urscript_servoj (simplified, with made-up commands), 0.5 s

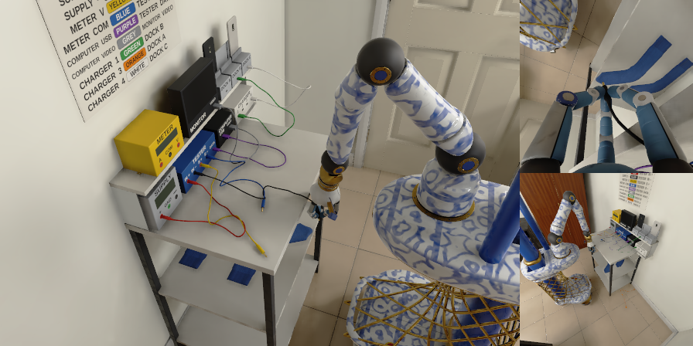R joints -24 37 -14 138 -20 -1 34, 390 34 762, 15 -10 -98, 99 1 15, 4, tips 0 -11 146, 9 5 146, -8 4 146. Torso joints 515. Base. Camera 180 912 1749, 31 -67 -67, -92 -38 -4
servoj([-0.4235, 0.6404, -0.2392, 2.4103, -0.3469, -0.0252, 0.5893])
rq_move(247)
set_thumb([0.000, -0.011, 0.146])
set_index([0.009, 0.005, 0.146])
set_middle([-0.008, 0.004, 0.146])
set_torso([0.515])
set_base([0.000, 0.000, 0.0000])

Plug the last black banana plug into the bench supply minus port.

servoj([-0.4876, 0.2816, -0.1301, 2.3951, -0.1476, 0.4678, 0.7783])
rq_move(251)
set_thumb([0.000, 0.004, 0.138])
set_index([-0.010, -0.006, 0.133])
set_middle([0.011, -0.006, 0.133])
